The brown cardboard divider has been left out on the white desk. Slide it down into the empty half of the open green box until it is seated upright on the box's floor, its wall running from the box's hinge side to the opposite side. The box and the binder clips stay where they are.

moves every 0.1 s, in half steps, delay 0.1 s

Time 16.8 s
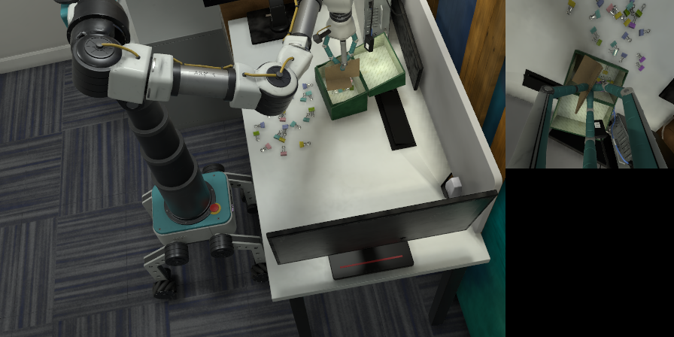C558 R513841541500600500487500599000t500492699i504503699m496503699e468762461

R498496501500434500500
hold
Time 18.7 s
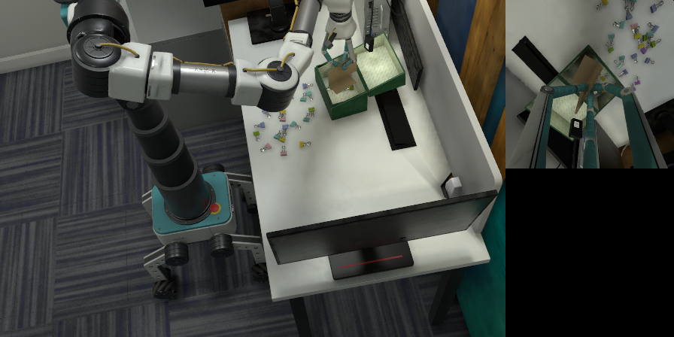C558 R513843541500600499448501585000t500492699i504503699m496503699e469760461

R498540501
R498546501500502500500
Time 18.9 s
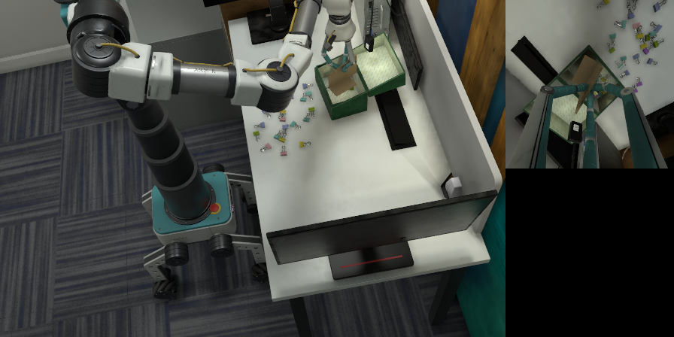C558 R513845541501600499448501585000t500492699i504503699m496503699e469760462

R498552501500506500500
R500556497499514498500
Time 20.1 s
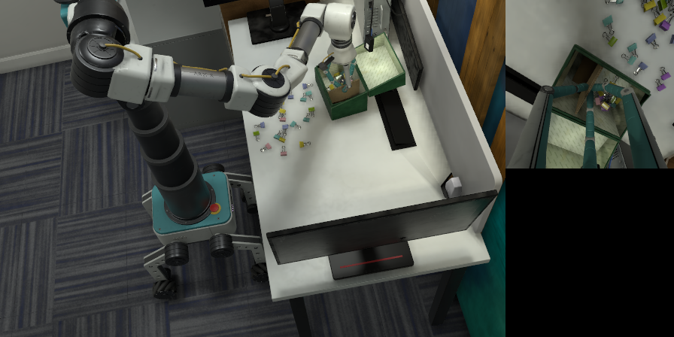C558 R514867540500600499476501597000t500492699i504503699m496503699e462772467

hold
hold
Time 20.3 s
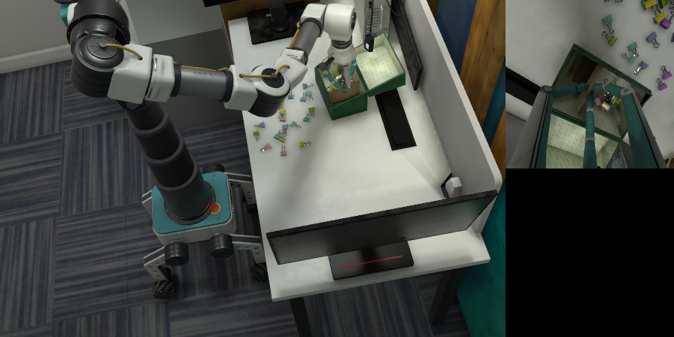C558 R514867540500600499476501597000t500492699i504503699m496503699e462772468

Rt500507498i493494497m508495497
R497498500t500499500i500500501m500500501
Ri501500500m499500500
R497498500t500499500i501501500m499501500
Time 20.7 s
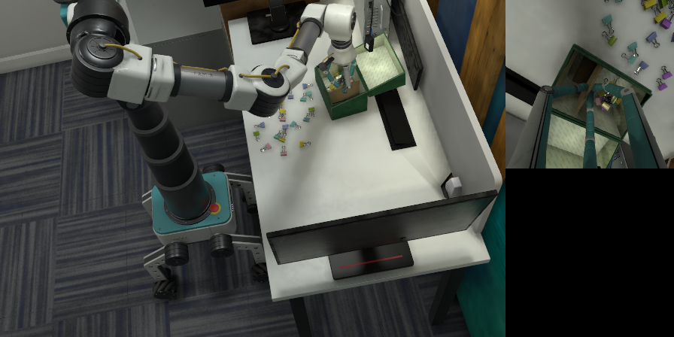C558 R514867540501600499476501597004t500490699i506504700m495504699e462772467

Rt500499500i502501499m498501499
R498496501t500498500m497501500
R498482501t500490500i510505500m490505500
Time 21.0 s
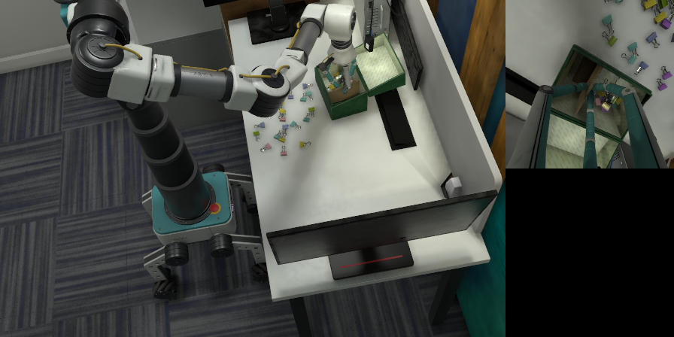C558 R513867540500600499476501597006t500489699i506505699m494505699e462772467

R497462503t500491500e512480490
R497432503t500495500m493503500
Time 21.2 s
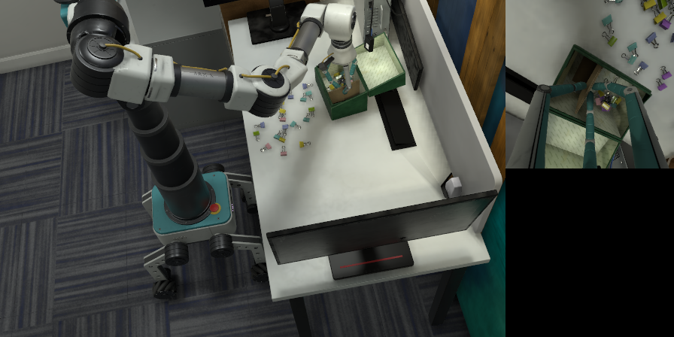C558 R514865540501600499476501597021t500481699i514509699m486509699e463771467

R496406501i503501500
R498382501
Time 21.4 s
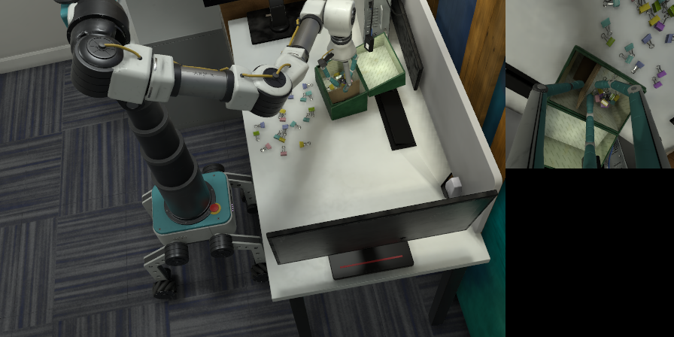C558 R513861541501600499476501597025t500480699i516510699m484510699e464770466

R497372500
R497378503
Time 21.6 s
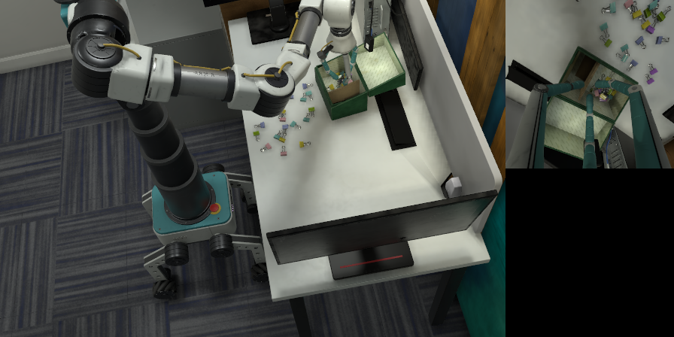C558 R513852540501600499476501597025t500481699i516510699m484509699e466767463

R498400501
R497432503
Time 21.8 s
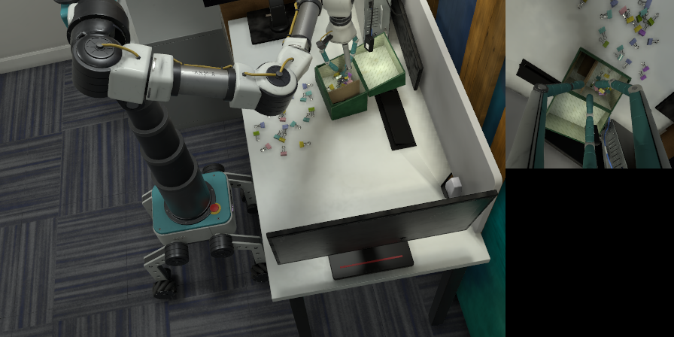C558 R513841540501600499476501597025t500481699i516510699m484509699e468761461

hold
hold
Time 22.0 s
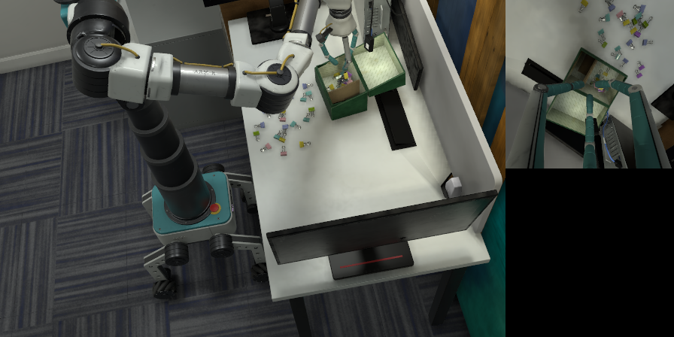C558 R513837541501600499476501597025t500481699i516510699m484509699e469760460

hold
hold
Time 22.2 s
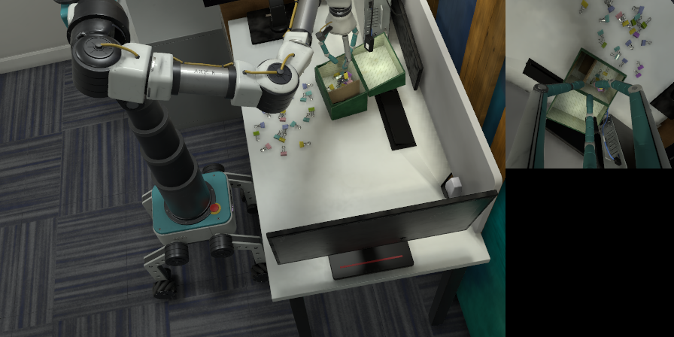C558 R513836540501600499476501597025t500481699i516510699m484509699e469759460

hold
hold
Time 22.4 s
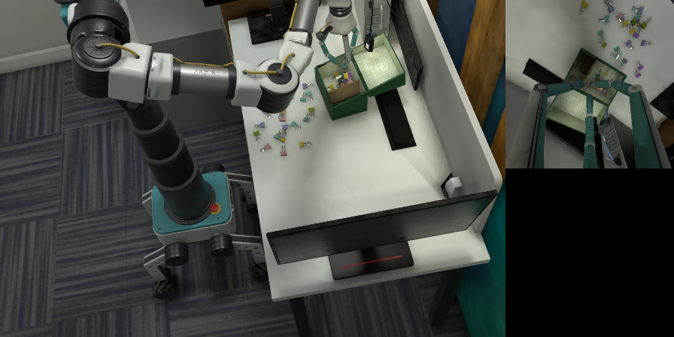C558 R513836540501600499476501597025t500481699i516510699m484509699e469759460

hold
hold
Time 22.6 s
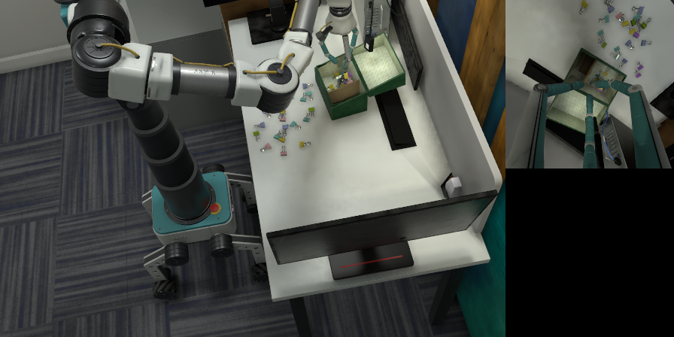C558 R513836540500600499476501597025t500481699i516510699m484509699e469759460

hold
hold
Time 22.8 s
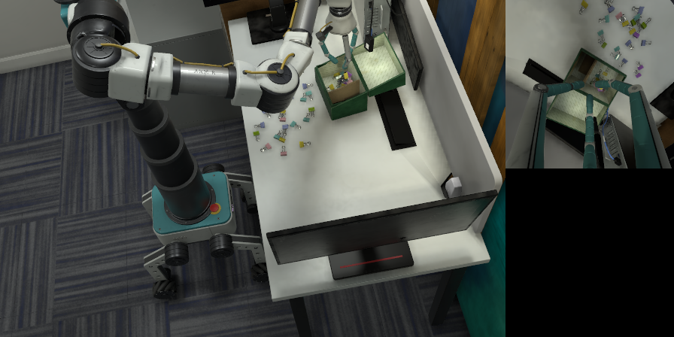C558 R513836540500600499476501597025t500481699i516510699m484509699e469759460

done
